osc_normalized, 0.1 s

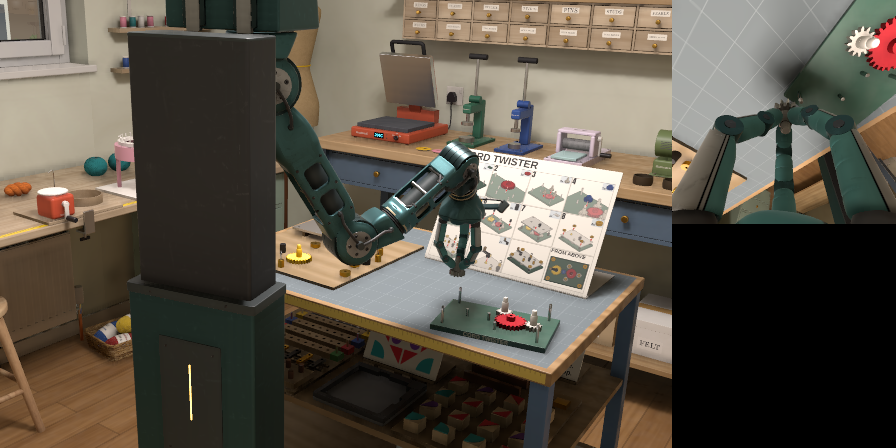R 431 -277 100, 1 0 -100, -100 -4 -1, 8, tips 0 -11 152, 12 7 152, -11 6 152. Base. Camera -1104 -643 651, 88 37 -29, 40 -92 2

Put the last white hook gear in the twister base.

[-0.109, -0.101, 0.001, 0.000, 0.005, -0.038, 1.00, 0.000, 0.000, 0.000, 0.000, 0.006, 0.001, 0.006, 0.003, 0.004, 0.000, 0.000, 0.000]
